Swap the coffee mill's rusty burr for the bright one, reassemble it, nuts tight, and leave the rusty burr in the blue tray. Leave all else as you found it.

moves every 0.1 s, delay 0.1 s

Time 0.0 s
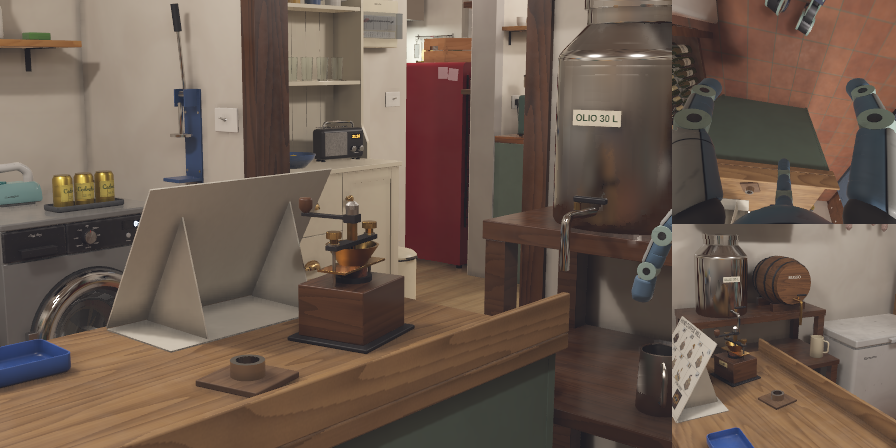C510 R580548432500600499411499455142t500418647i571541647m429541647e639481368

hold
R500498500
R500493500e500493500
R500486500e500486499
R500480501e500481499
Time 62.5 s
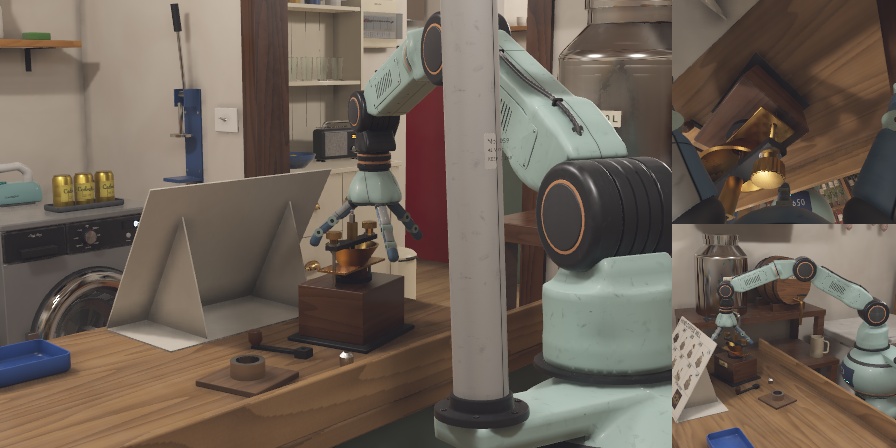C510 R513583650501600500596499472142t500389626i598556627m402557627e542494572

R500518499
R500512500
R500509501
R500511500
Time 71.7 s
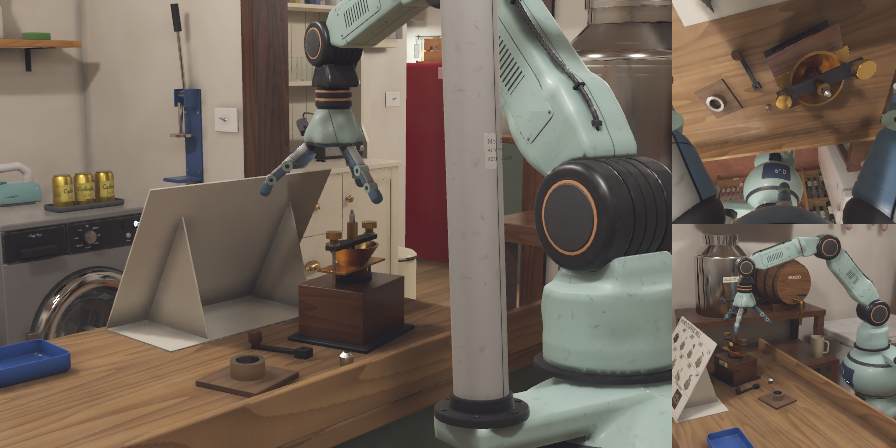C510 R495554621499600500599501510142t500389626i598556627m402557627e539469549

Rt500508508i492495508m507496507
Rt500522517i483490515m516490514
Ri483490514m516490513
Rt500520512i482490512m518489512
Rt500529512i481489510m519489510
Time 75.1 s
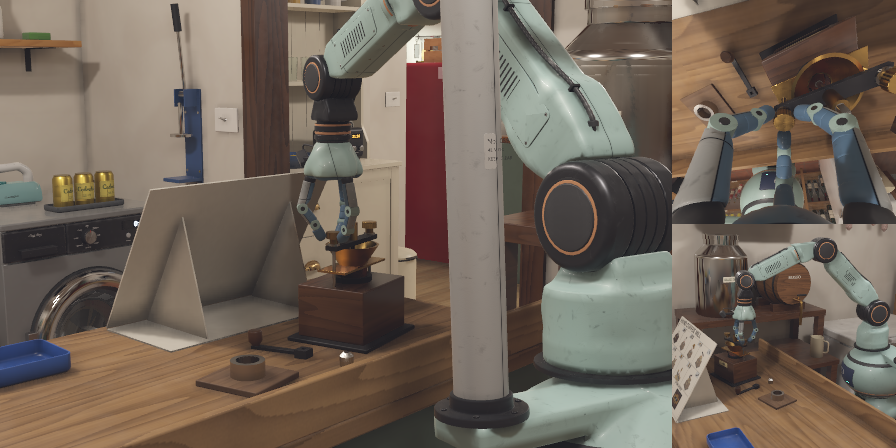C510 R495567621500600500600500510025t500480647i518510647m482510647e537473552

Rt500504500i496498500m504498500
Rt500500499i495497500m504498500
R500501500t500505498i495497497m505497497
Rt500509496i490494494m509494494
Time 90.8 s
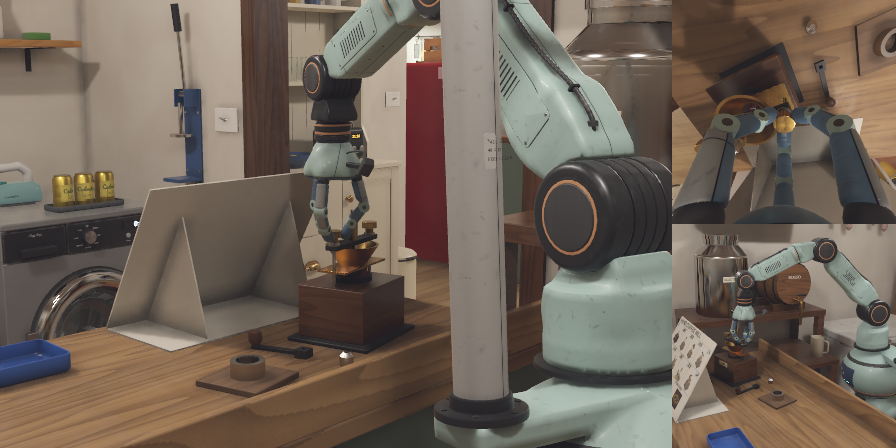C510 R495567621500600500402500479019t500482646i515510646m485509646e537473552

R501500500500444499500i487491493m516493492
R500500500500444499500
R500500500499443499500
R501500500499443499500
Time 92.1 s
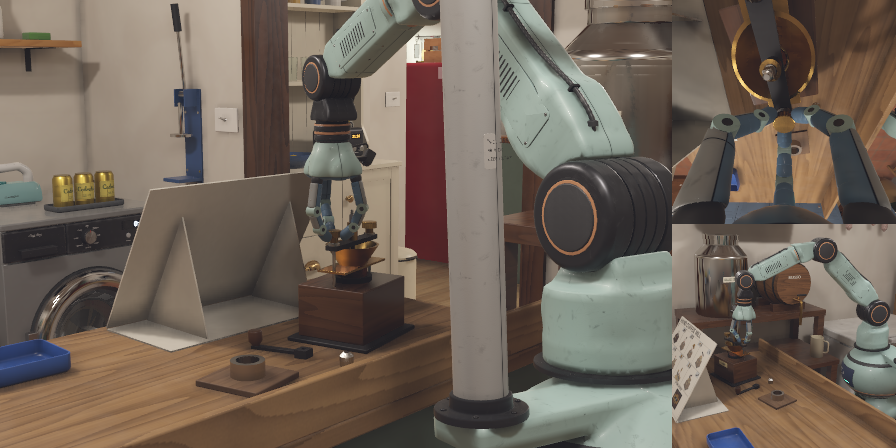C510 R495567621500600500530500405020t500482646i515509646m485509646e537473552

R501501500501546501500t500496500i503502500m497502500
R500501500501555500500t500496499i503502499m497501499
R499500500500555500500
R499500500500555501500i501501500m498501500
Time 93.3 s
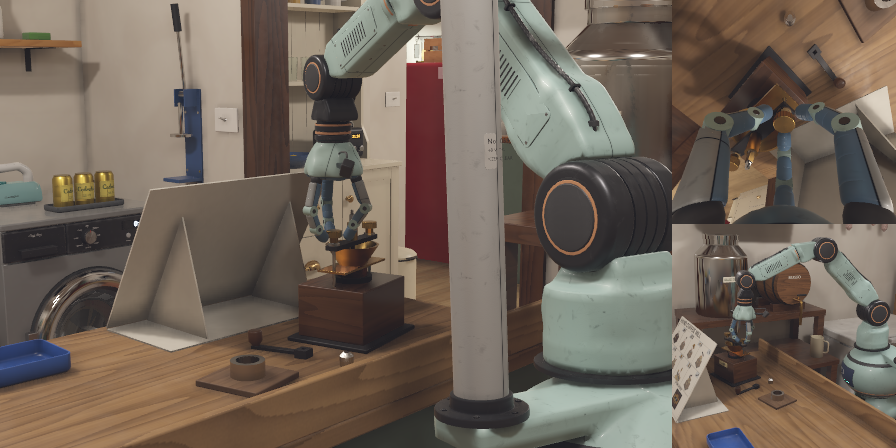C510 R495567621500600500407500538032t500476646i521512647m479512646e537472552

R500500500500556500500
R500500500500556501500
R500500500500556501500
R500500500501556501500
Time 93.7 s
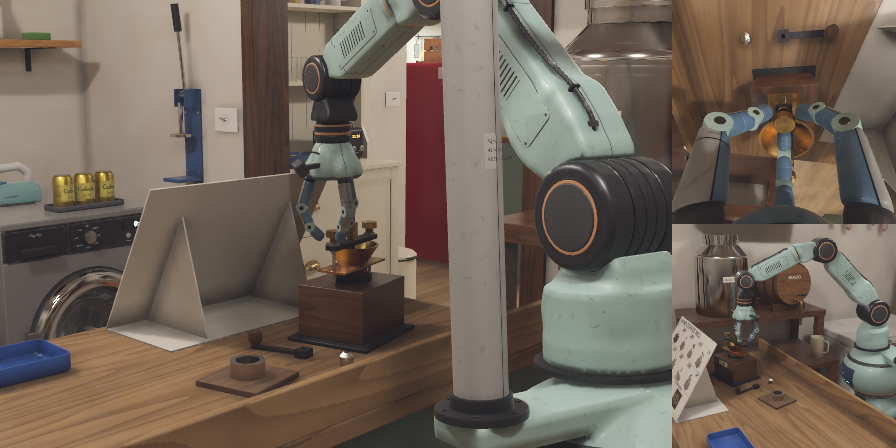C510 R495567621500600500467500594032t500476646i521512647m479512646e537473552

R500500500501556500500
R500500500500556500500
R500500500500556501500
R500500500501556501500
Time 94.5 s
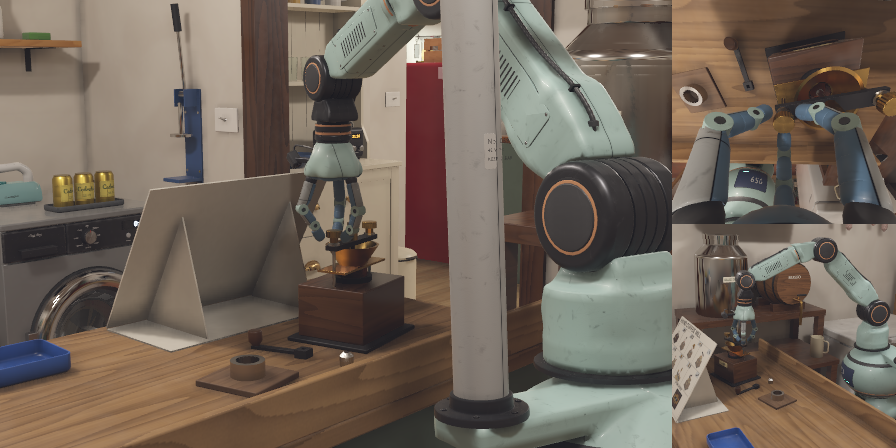C510 R495567621500600500598500522032t500476646i521512647m479512646e537473552

R500500500500512500500
hold
hold
Rt500504500i496498500m504498500
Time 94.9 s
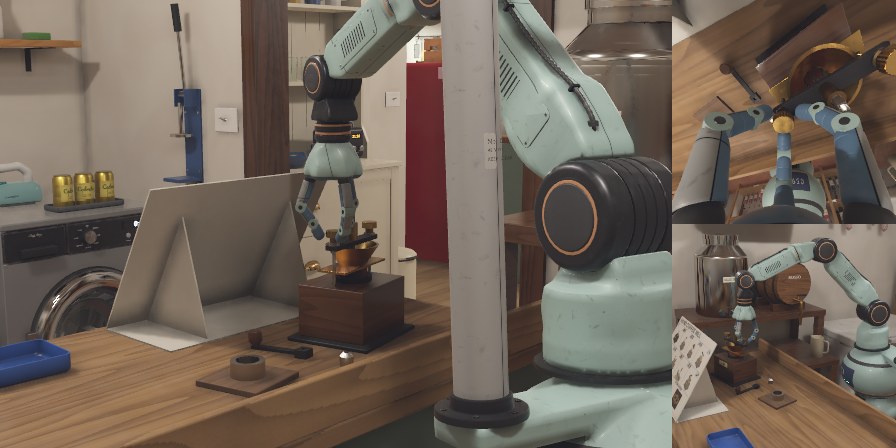C510 R495567621500600500600500492032t500476646i521512647m479512646e537473552

hold
Rt500504500i495498500m504497500
Rt500504501i496498500m504497500
Rt500499500i496498500m504497500
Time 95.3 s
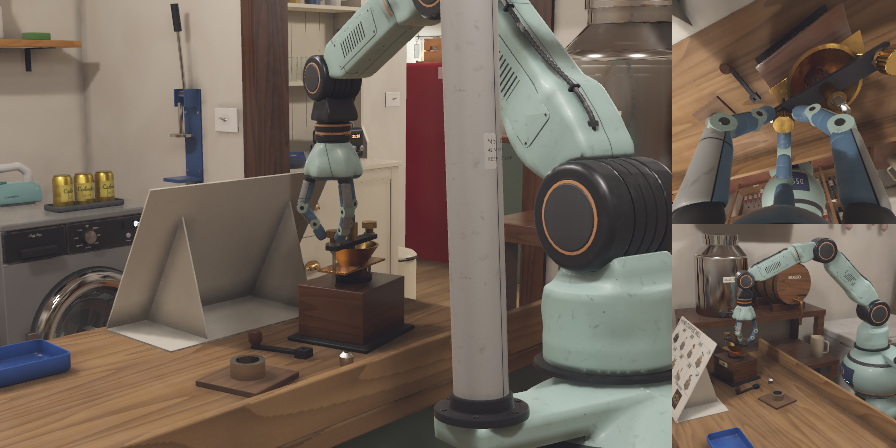C510 R495567621500600500600500492023t500480646i517510647m483510647e537473552

Rt500503498i495497497m505497497
Rt500508496i490494494m510494494
Rt500512494i486492491m514492491
R500500500500496500500t500511495m514492492
R500500500500476500500i487492493
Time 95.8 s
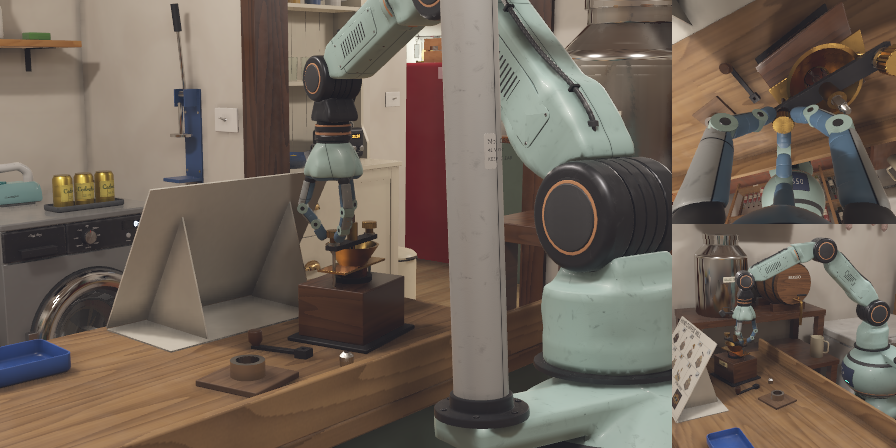C510 R495567621500600500600500493019t500482646i515509646m485509646e537473552

R500499500500455500500
R500499500500446499500
R500499500500444499500
R500499499499443500500
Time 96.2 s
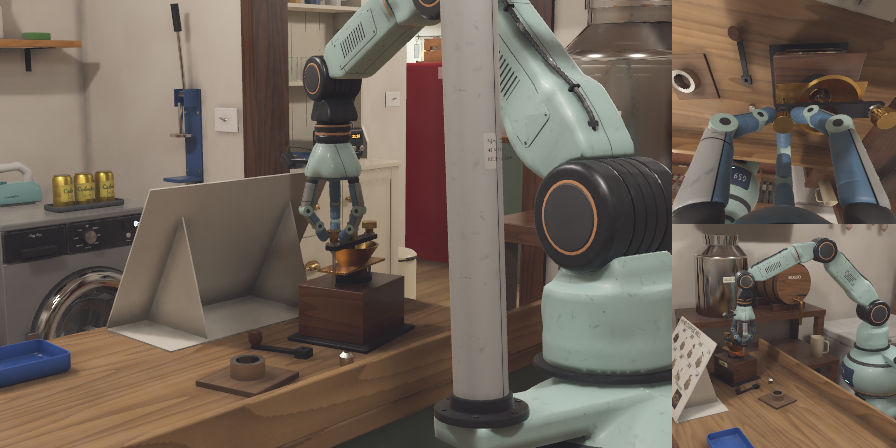C510 R495567621501600500583499555019t500482646i515509646m485509646e537473552

R500499499499444500500
R500500500500444499500
R500499499500443499500
R501499499499443499500
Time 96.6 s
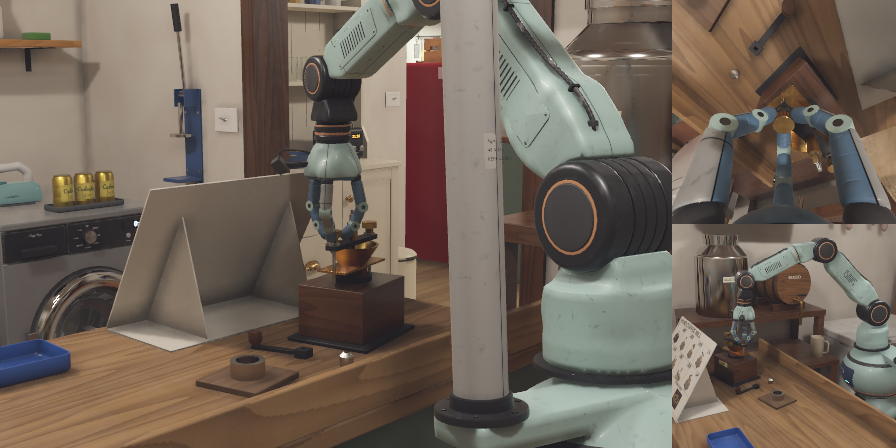C510 R495567621500600501513499599019t500482646i515509646m485509646e537473552

R501500500499444500500
R501500500500443500500
R501499500500444499500
R501499500500444499500
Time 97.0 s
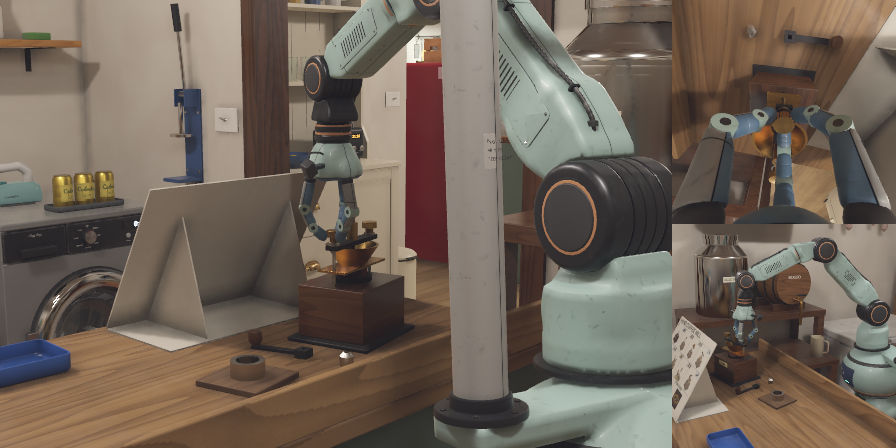C510 R495567621500600500434499575019t500482645i515509646m485509646e537472552

R501499500500444499500
R501499500500444499500
R501500500499444499500
R501500500499444499500i488490493
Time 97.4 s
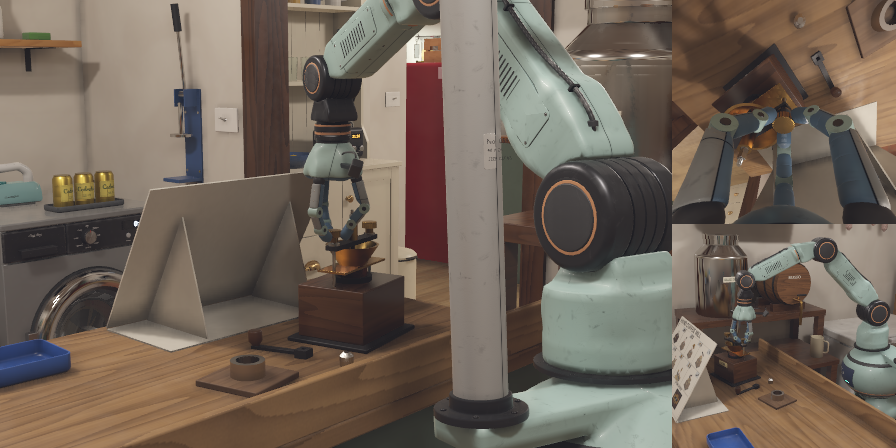C510 R495567621500600500400500500019t500482645i515509646m485509646e537472552

R501499500500444499500
R501499500500443500500
R501499500500443500500
R501499501500444499500
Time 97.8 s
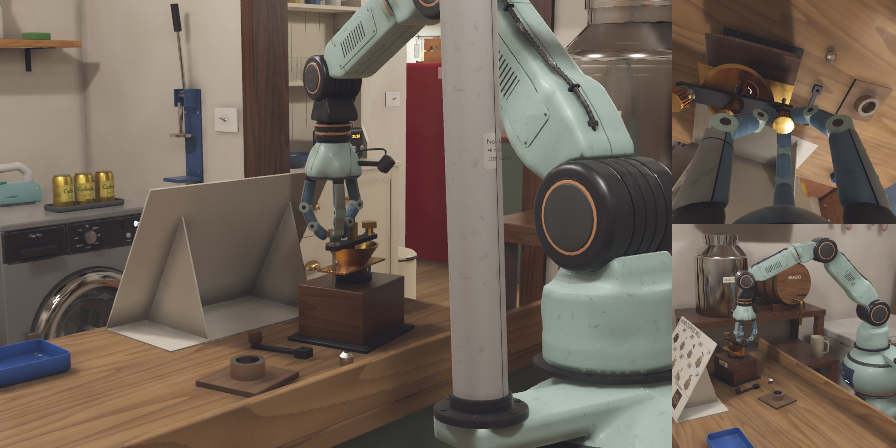C510 R495567621500600500434500425019t500482646i515509646m485509646e537473552

R501500501500443499500
R500500500500443499500
R500499500500448500500
R500499501500468500500
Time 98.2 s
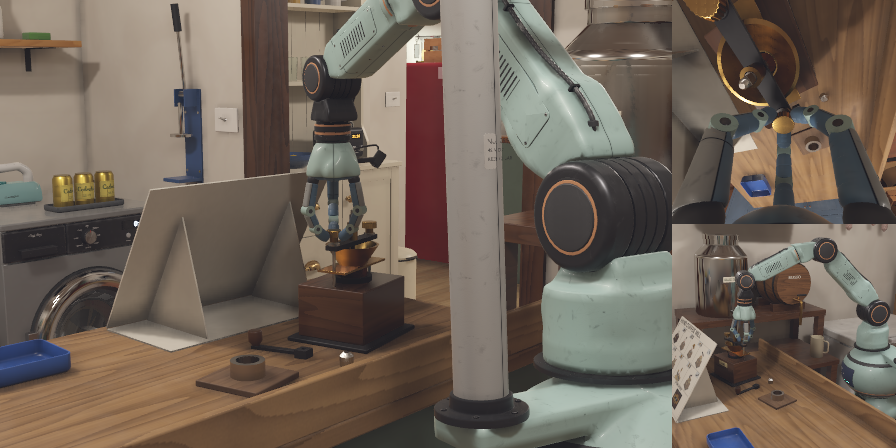C510 R495567621500600500513500401019t500482646i515509646m485509646e537473552

R500500501500489500500
hold
hold
R500499500500502500500t500508497i491493495m510494495
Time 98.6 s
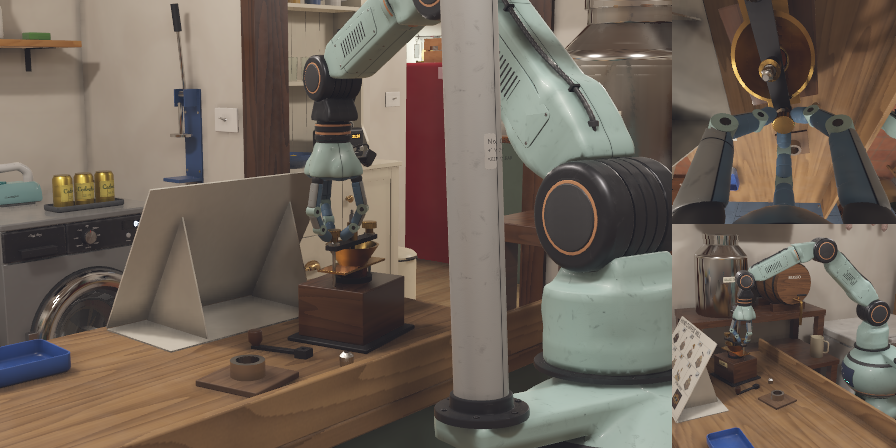C510 R495567621500600500531500405019t500482646i515509646m485509646e537473552

R500499500500507500500t500503499i497497498m504498498
R500500500501526500500t500499500i501501500m499501500
R500500501501545500500t500497500i502502500m497501500
R500500500500554501500t500497500i502502500m497501500
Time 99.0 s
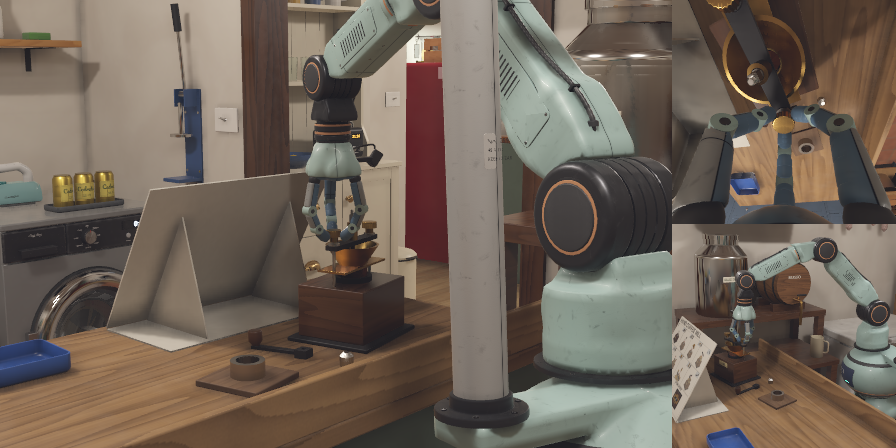C510 R495567621500600501504501400023t500480646i517509646m484511646e537472552

R500500500500556501500
R500500500500556500500i502501500m498501500
R500500500500556500500t500499500i502501500
R500500500500556501500i502501500
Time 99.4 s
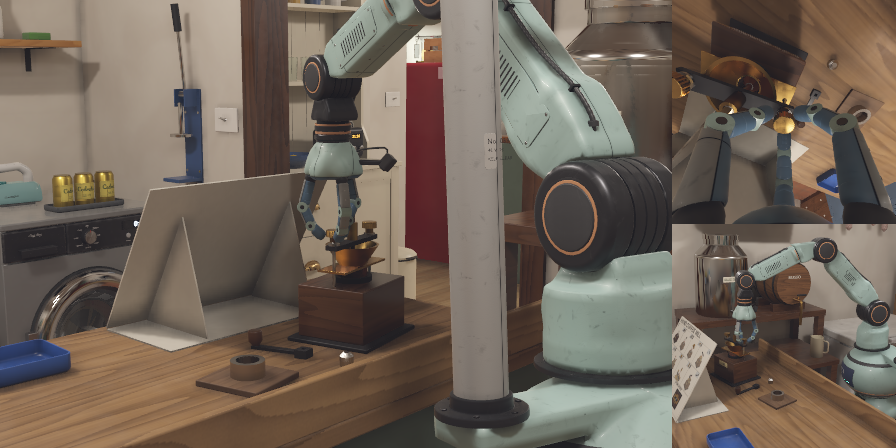C510 R495567621500600500428500430028t500478646i519511646m481511646e537473552

R500500500501555501500t500499500m499500500
R500500500500556500500
R500500500500556500500
R500501500500556501500i501500500
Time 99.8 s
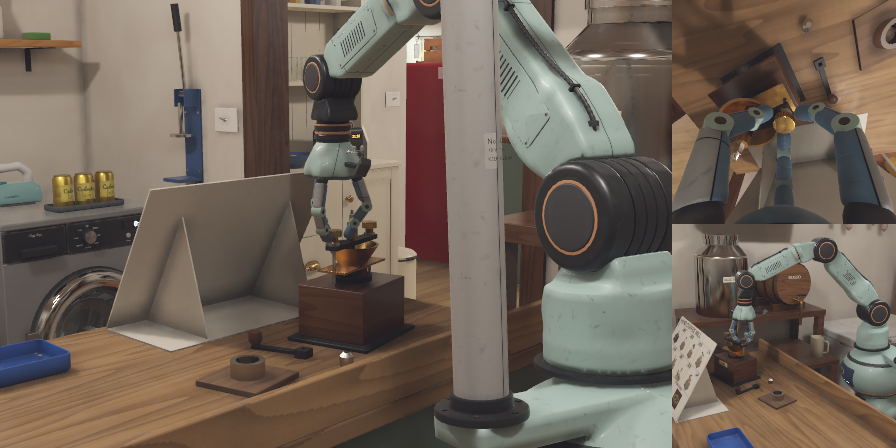C510 R495567621500600500400500507030t500477646i520512646m480511646e537473552

R500500500501555501500m499501500
R500500500500556500500
R500500500500556501500
R500500500501556501500
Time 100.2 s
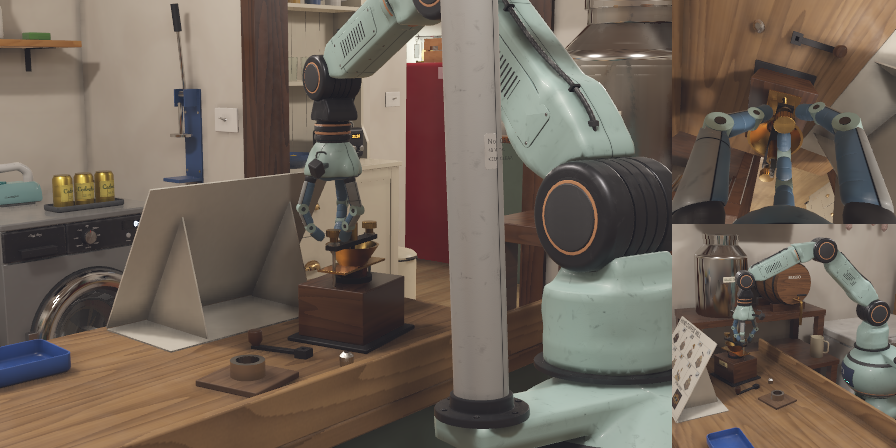C510 R495567621500600500439500579032t500477646i521512646m479512646e537473552

R501500500501556500500
R500500500500556501500
R500500500500556501500
R500500500500556501500
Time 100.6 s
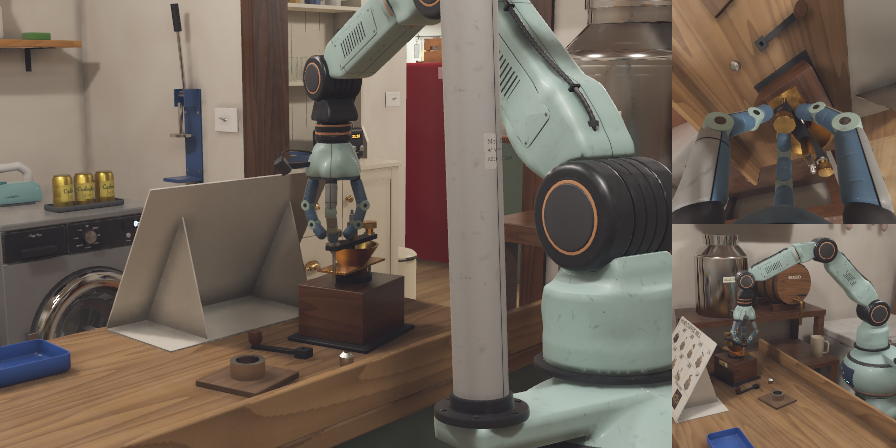C510 R495567621500600500519500598032t500477646i521512646m479512646e537473552

R500500500500555500500
R500500500501555500500
R500500500501556500500
R500500500500557501500
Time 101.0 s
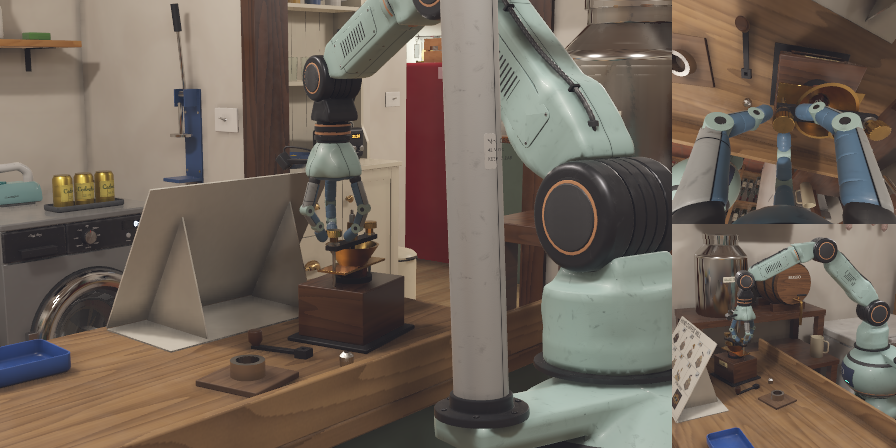C510 R495567621501600500586499551032t500477646i521512646m479512646e537473552

R500500500500552501500
R500500500501532500500
R500500500501511500500
R500500500500502500500
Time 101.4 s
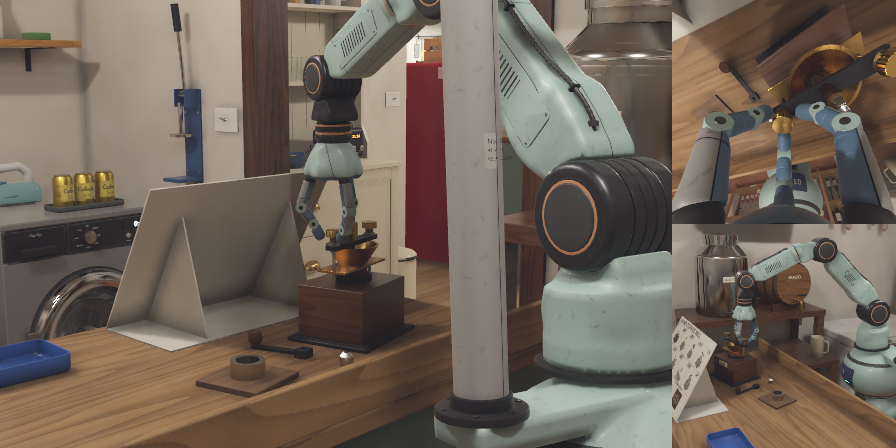C510 R495567621500600500600500493032t500477646i521512646m479512646e537473552

hold
hold
Rt500504500i496498500m504497500
Rm508495500
Ri496498500m504498500
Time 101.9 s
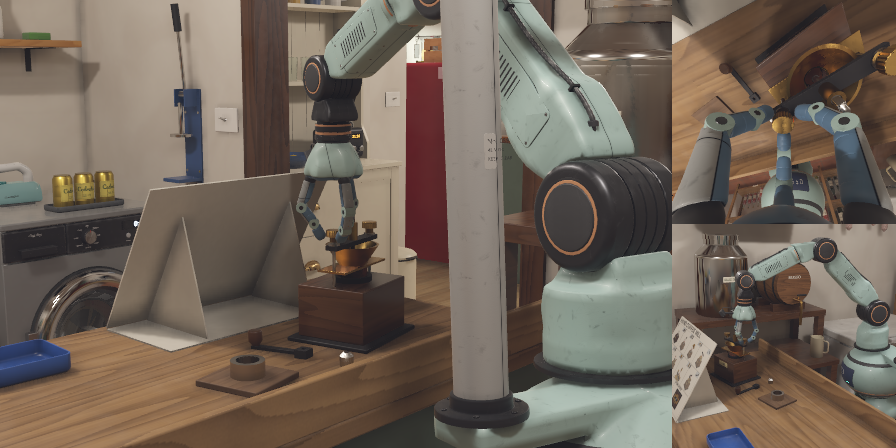C510 R495567621500600500600500493028t500479646i519511646m481511646e537473552

Rt500499500i496498500m504498500
Ri496498500m500501500
Rt500501500i498499499m503499499
Rt500506499i495497497m507496497
Rt500506498i494497496
R500500500500496500500t500506498i493496497m508495496
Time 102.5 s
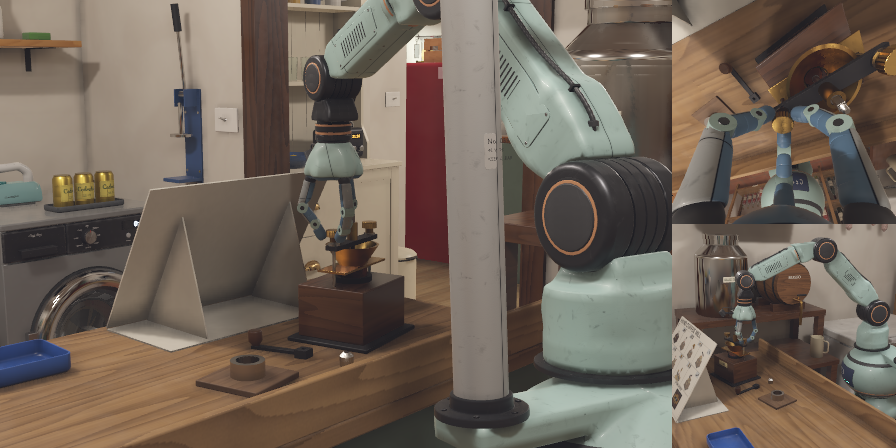C510 R495567621500600500600500493022t500480646i516509646m484509647e537473552

R500500500500477500500t500507497i491495496m510494495
R500500500500455500500
R500499500500445499500t500508496i491494495m511494494
R500499500500444499500t500509496i489493494m513493493
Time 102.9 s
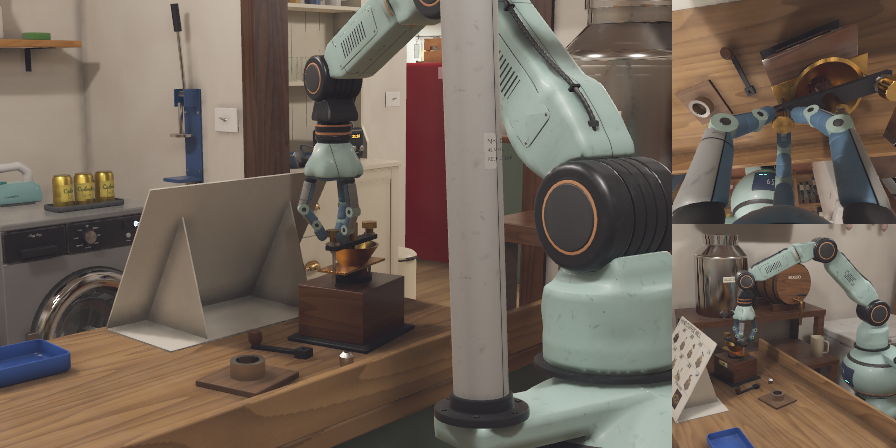C510 R495567621500600500596500527020t500481646i515509646m485509646e537472552

R500500499499444499500t500510495i488493493m514493492
R500499499499444500500i487492492
R500499500499444500500m514492492
R500499500500443499500i487492493
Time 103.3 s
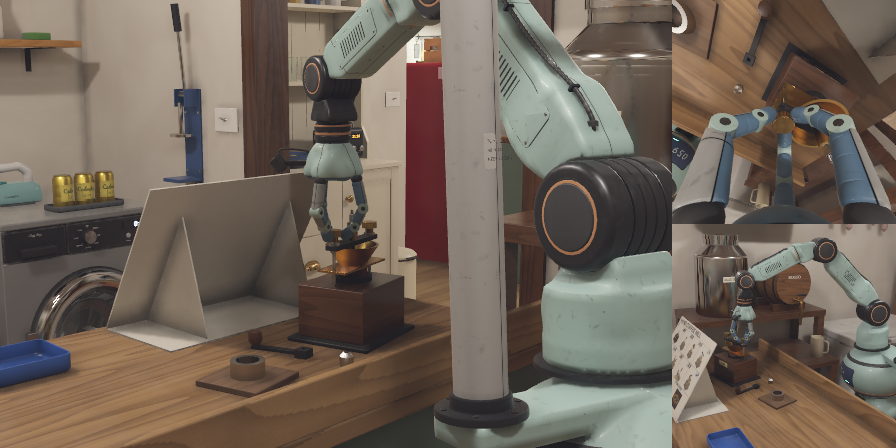C510 R495567621500600500544500590019t500482646i515509646m485509646e537473552

R500499499500443499500
R501499499499444499500
R501499499499444499500
R501499499500444500500
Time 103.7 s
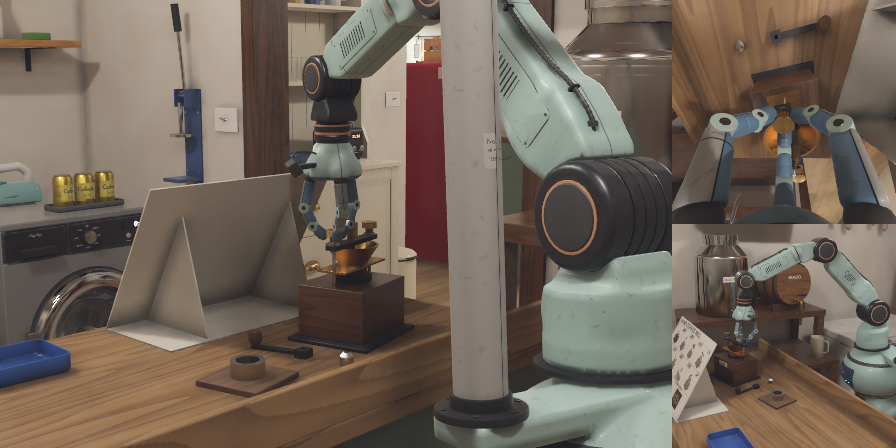C510 R495567621500600500461500592019t500482645i515509646m485509646e537473552

R501499500500443500500
R501499500500444499500
R501499500500444499500
R501499500499444499500
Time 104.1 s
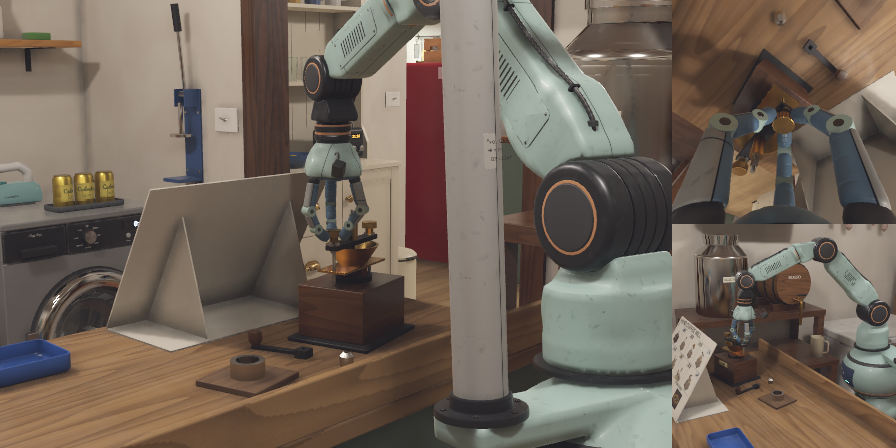C510 R495567621500600501405500531019t500482645i515509646m485509646e537472552

R501499500499444499500
R501499500500444499500
R501499500500444499500
R501499500500444499500
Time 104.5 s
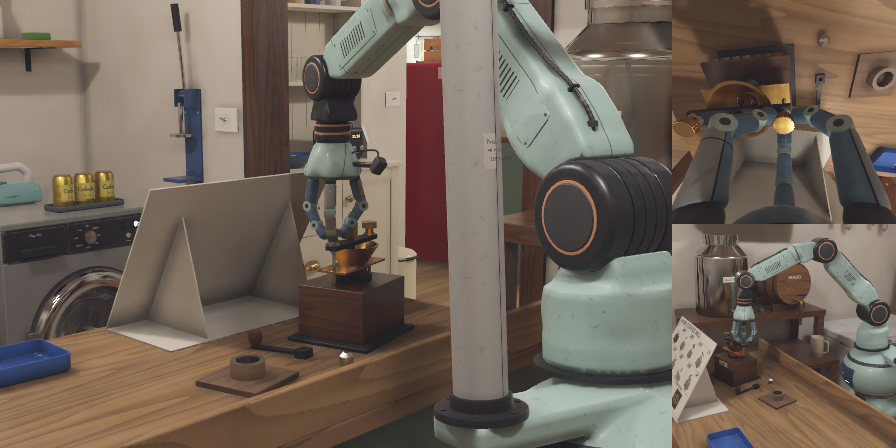C510 R495567621500600500414500449019t500482645i515509646m485509646e537473552

R501498501500444500500
R501498501500444500500
R501499501500444499500
R500498500500448499500
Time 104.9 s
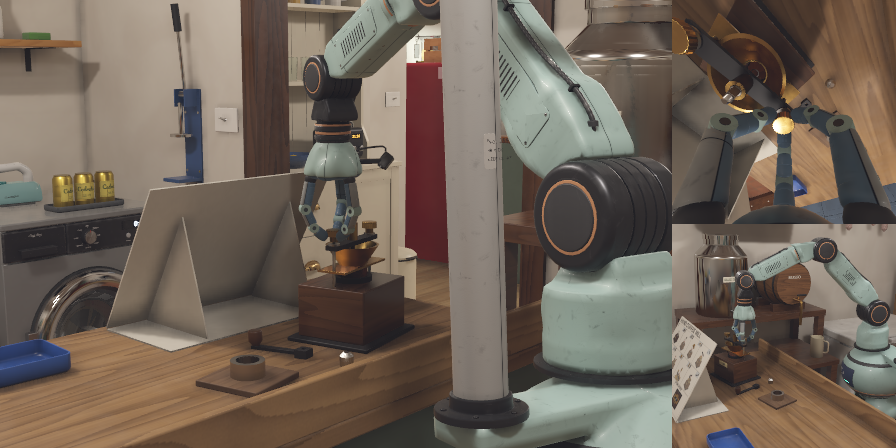C510 R495567621500600500481500402019t500482645i515509646m485509646e537473552

R500497500500467500500
R500497500500488500500
R500498500500498500500
R500499500
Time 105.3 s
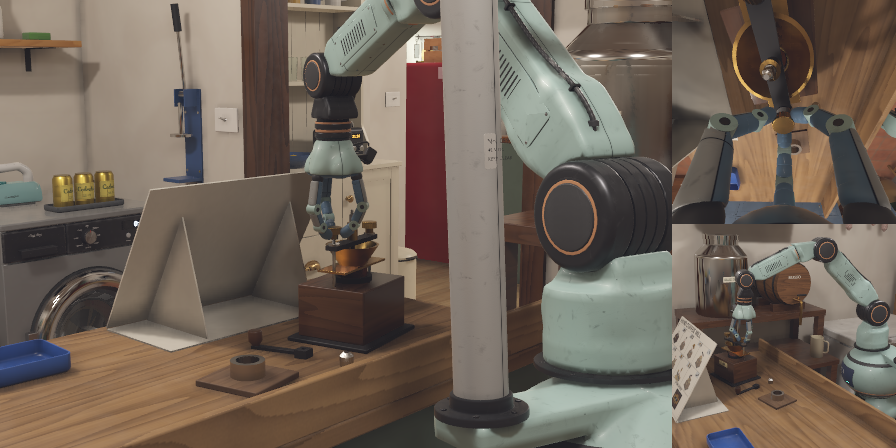C510 R495566621500600500531500405019t500481645i515509646m485509646e537472552

hold
hold
R500494499
R500488496500501500500
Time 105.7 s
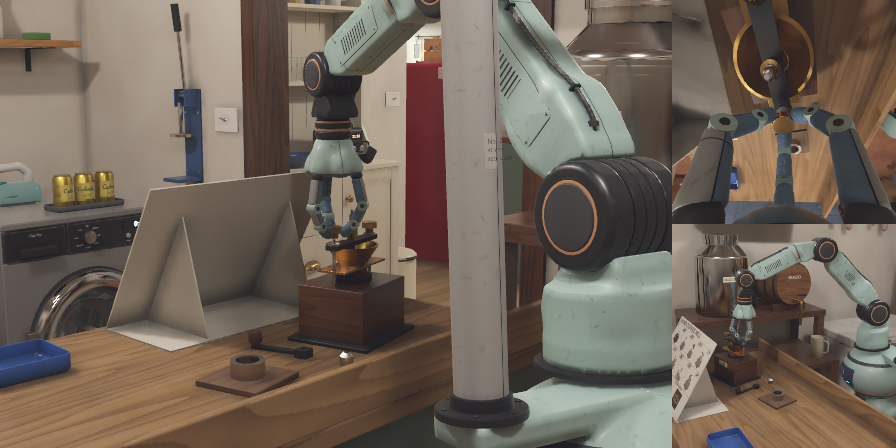C510 R495566621500600500531500405019t500481645i515509646m485509646e537472552

R500490488500504500500
R500496479500507500500m515493492
R500501471500510500500
R501506464500513500500
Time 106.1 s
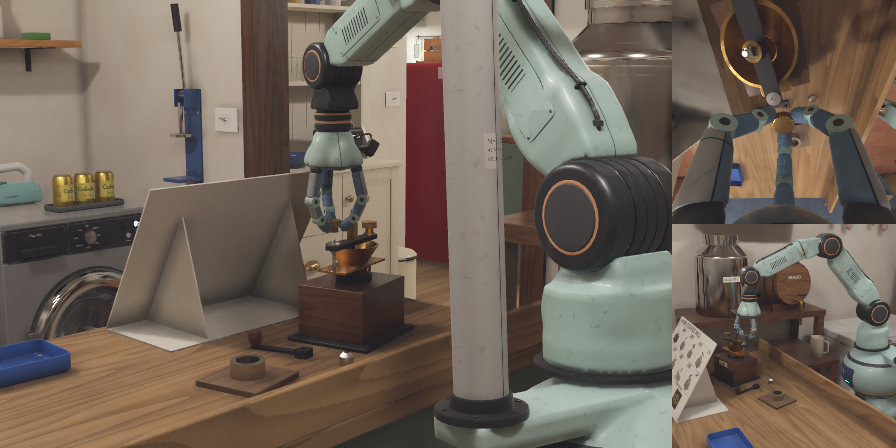C510 R495562615500600500524500403019t500481645i515508646m486509646e539468547

R500516462500514500500
R500525464500515500500
R500532467499515500500
R501534469499515501500
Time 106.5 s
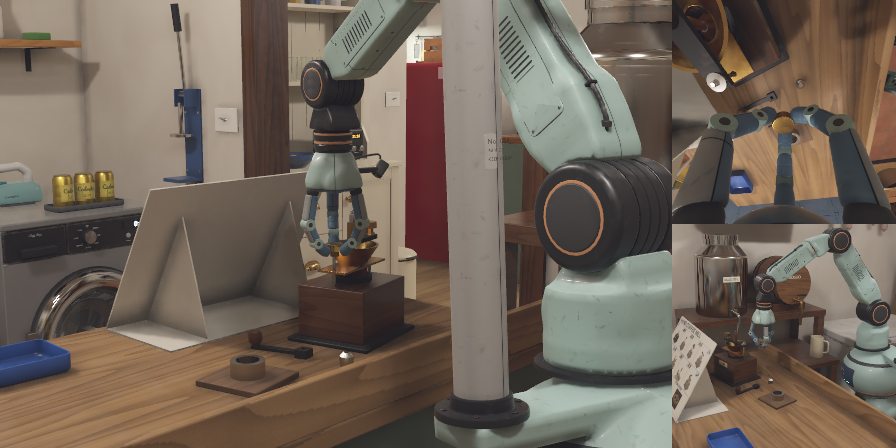C510 R495571599501600501502501400019t500481645i515508646m486510646e540462540

R500536470500515501500
R500535470500515500500
R500535470500515500500
R501535470500515500500
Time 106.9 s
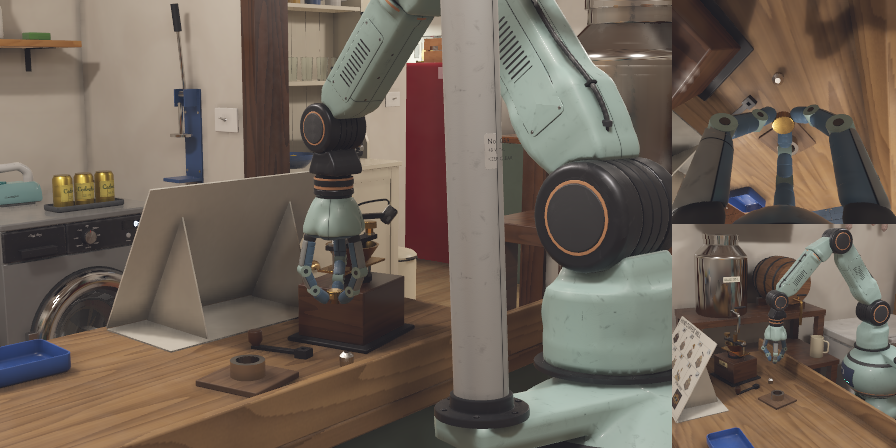C510 R496586585500600500479501402019t500481645i515508646m486510646e537463538

R501534471500514500500
R500534472499513501500
R500533479499510501500m514492493
R500530487500506500500
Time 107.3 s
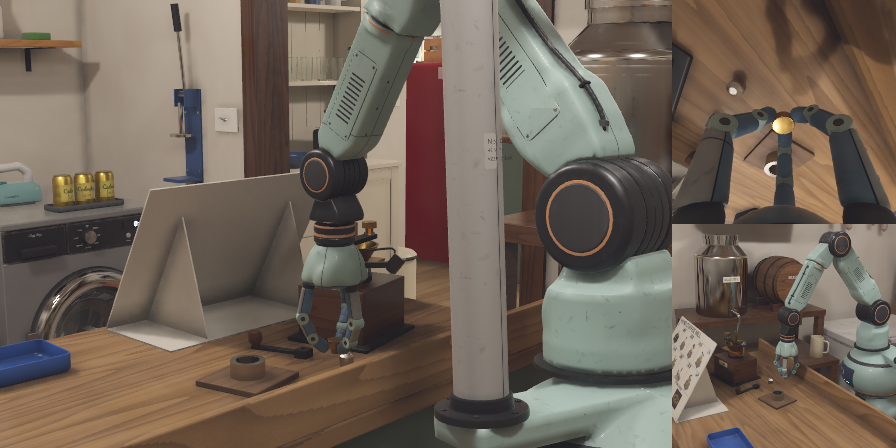C510 R496602573500600500459500409019t500481645i515508646m486510646e532466539

R500523494500503500500
R500516498
R500508500
hold
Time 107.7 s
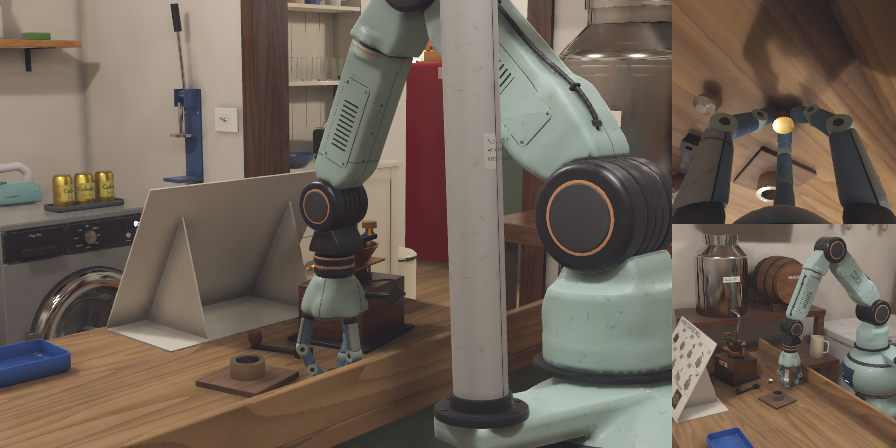C510 R496611571500600500456500410019t500481645i515508646m486509646e527471543

hold
Rt500508497i490495496m510494495
Rt500503499i496498499m504498499
Rt500499500i501500500m499501500
Rt500497500i503501500m497502500
Rt500495500i504502500m496502500
Rt500490500i509506500m490505500
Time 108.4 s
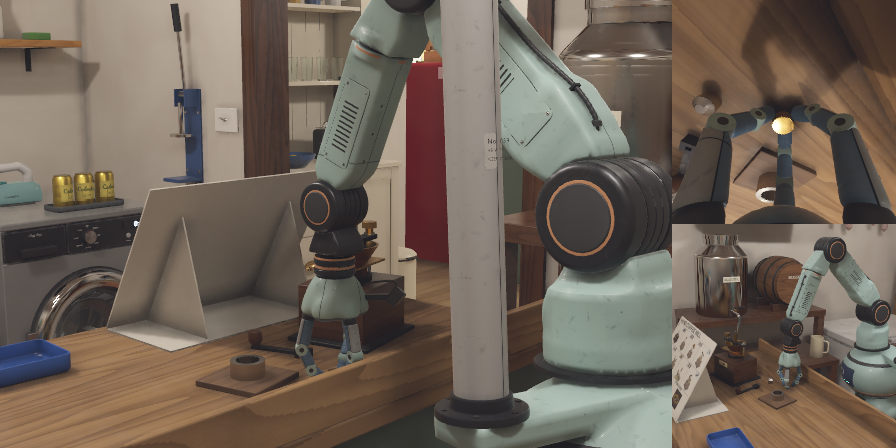C510 R496611571500600500456500410024t500479646i517509646m484511646e526471543

Rt500493500i507505500m492504500
Rm493503500
Rm498501500
Rt500500501
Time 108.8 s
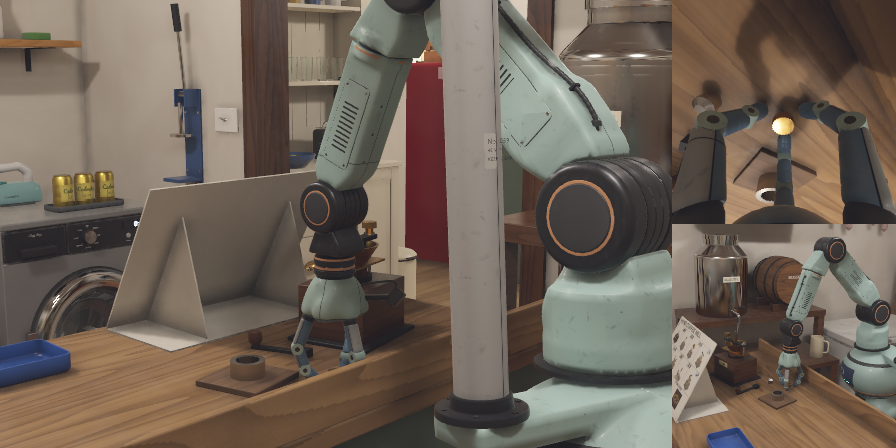C510 R496611571500600500456500410042t500471646i525514646m475515646e526471543

Ri500500501
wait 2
R500490501t500504500i497498500m503498500
R501480503500503500500t500508497i490495496m509495497
R503469510500513500500t500519492i477487488m521487489
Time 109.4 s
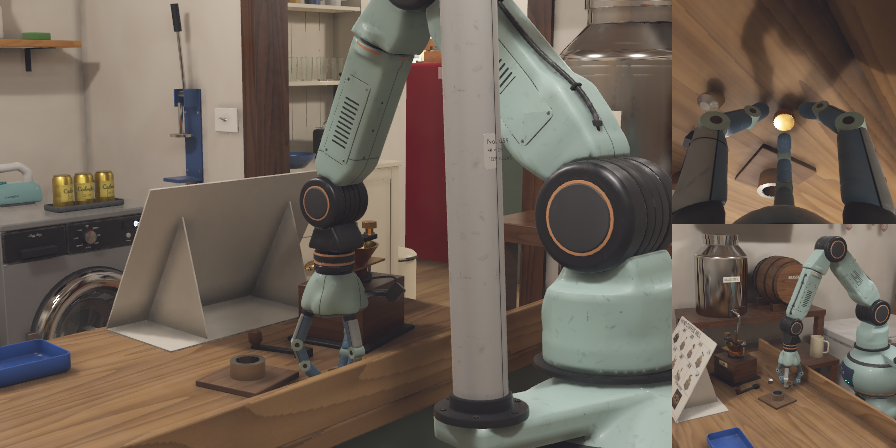C510 R496608571500600500455500411038t500473647i523513647m477514646e527470542

R504462519500523500500t500500501i500500501m500500501
R505458526500531500500t500502500i497498500m503498500
R506456530500536500500t500491504i511506506m490506506
R506455532500538500500
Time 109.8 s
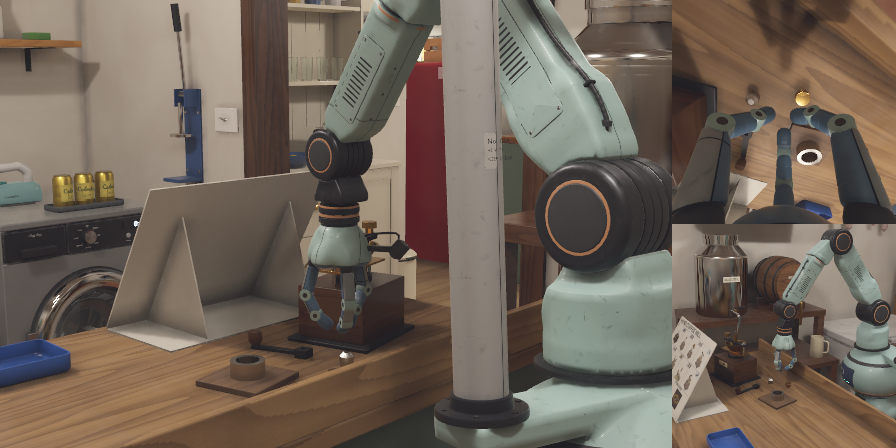C510 R498591580500600500425500433019t500481645i514508644m485509644e535463538

R506454532500538500500m494503502
R506455531500538500500
R507455532500539500500
R507457533500538500500
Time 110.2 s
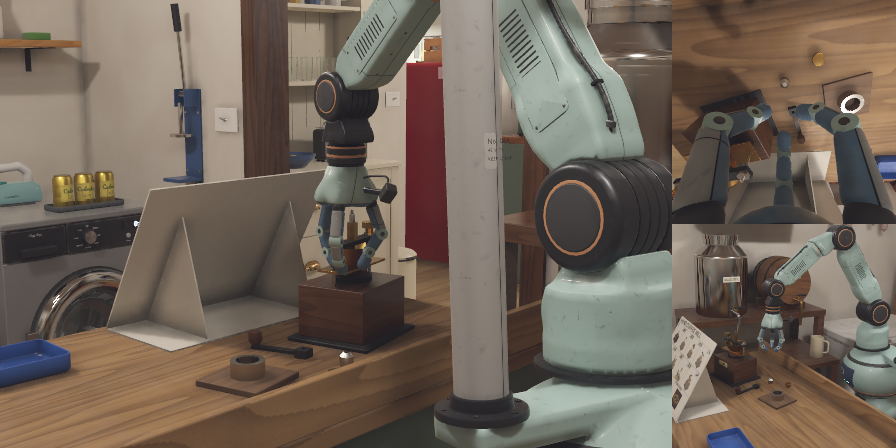C510 R500571594500600500401500485033t500475647i521512647m479512646e542459536

R507459536500539500500
R508465541500541499500
R509472546500542499500
R510481551501542500500
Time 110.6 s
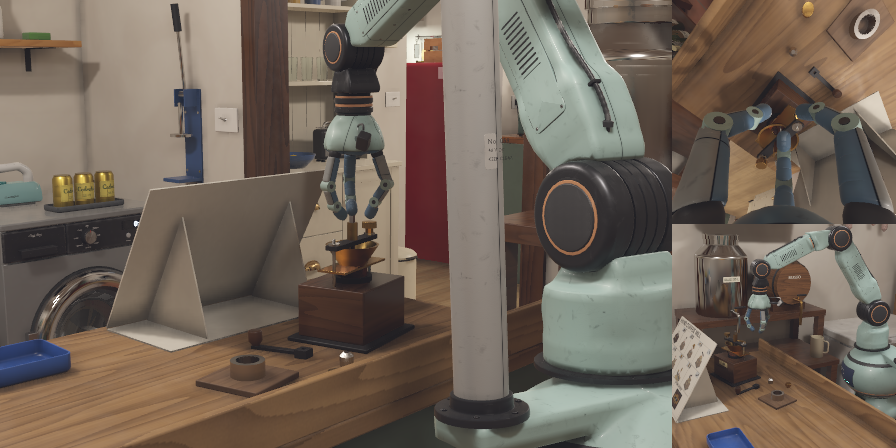C510 R504554611500600500411500545033t500475647i521512647m478512646e545460539

R510489553501541500500
R510496554501539500500
R510500553501536500500
R508503545501531500500
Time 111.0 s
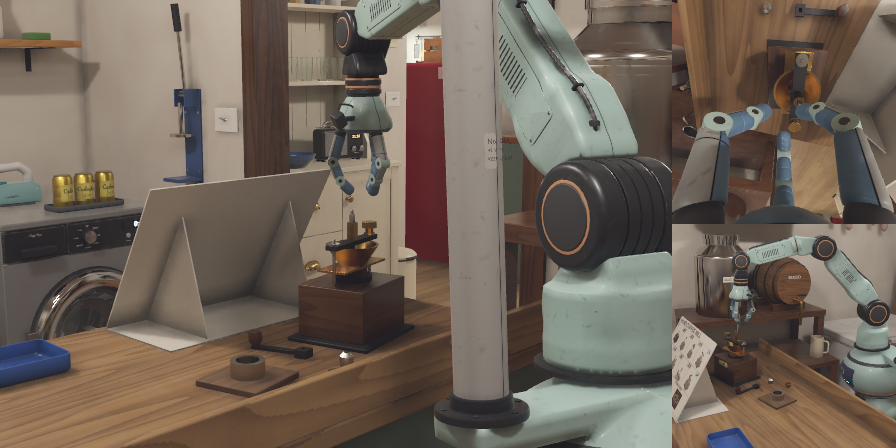C510 R508549633500600500452501588033t500475647i521512647m478512646e544471553

R506505535501524500500
R504509521501515500500
R502513510501507500500
R500509503
